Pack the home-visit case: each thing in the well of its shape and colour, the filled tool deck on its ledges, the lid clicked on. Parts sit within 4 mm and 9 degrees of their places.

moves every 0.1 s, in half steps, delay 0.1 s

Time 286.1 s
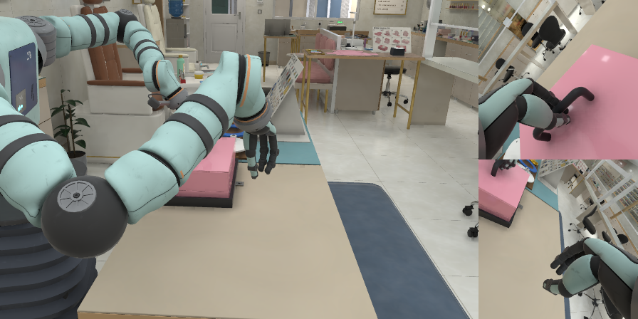C522 R508576425500600500555500584019t513524605i518555605m503555605e455561353 L473594511500600500400500505000t513466605i518455606m503455605e413523572

L498490501t503477489i498517491m500506496
Lt504471484i498522488m501508495
L498490499499500498500
Lt503472485m500505498
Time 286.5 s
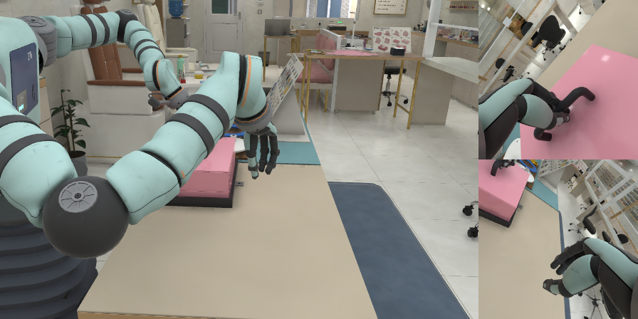C522 R509576425500600500555500584019t513524605i518555605m503555605e455561352 L473594511499600500400499505000t514464604i519458605m504460602e413523572

hold
Lt503479490i498514493m500503499
L500492500t501493497i499505498m501501499
L500494500t501500500i500499500m501499500
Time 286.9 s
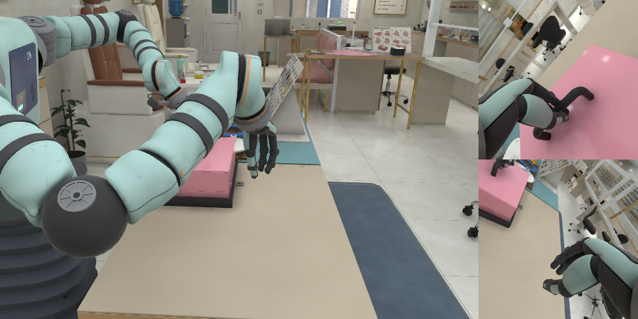C522 R508576425500600500555500584019t513524605i518555605m503555605e455561353 L472594511500600500400500505000t513463604i518457605m503462602e413523572

Lt500501500i500499500m501498500
L500496500t500501500i500499500m501497500
L500498500t500501499i500498500m500497500
L498496499t499505499i500494500m500493501
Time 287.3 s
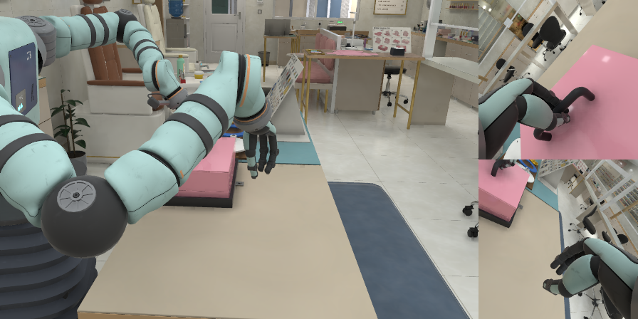C522 R508576425500600500555500584019t513524605i518555605m503555605e455561353 L473593511500600500400500505000t514466604i518455605m505460602e413523572

L498486499t499513500i500488500m500487502
L498472499t499520500i500484500m500486502
L498454501t500520501i500482501m499479502
L496440499t500519500i500481500m499478501
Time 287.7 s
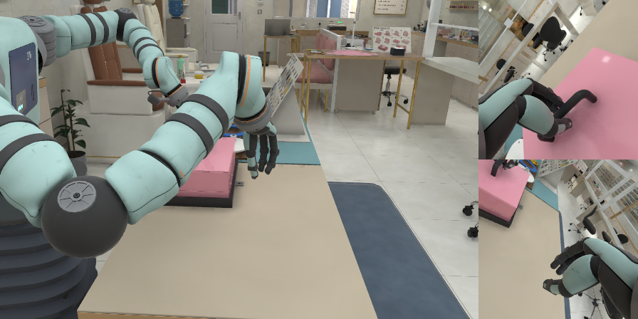C522 R509576425500600500555500584019t513524605i518555605m503555605e455561353 L473591511500600500400500505019t513477604i518444605m505448604e412521573

L491424498t500513500i500486500
L487414498m500490500
L477422494m500496500
L471440494
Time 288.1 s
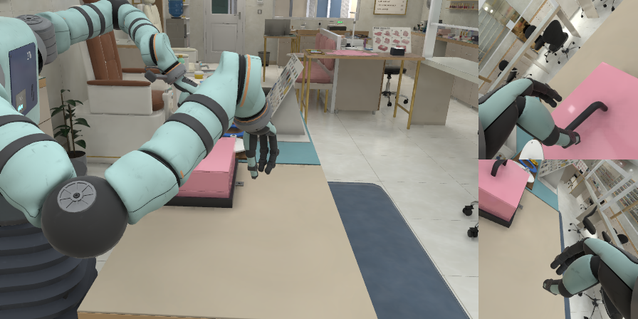C522 R508576425500600500555500584019t513524605i518555605m503555605e455561353 L471575511500600500400500505057t513496604i518425605m504426605e408512573

L471466494
L475490495i499500500
L487498498
hold
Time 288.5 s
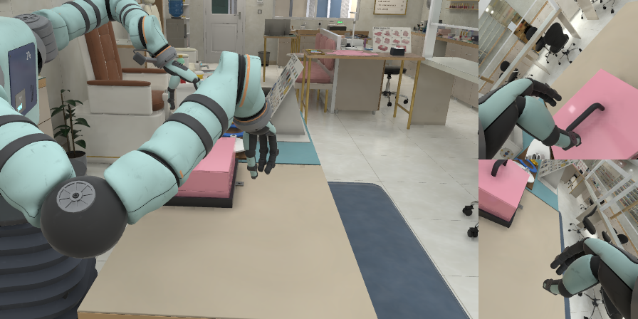C522 R508576425500600500555500584019t513524605i518555605m503555605e455561353 L466567510500600500400500505060t512497604i518425605m504425605e404508574

hold
hold
hold
hold
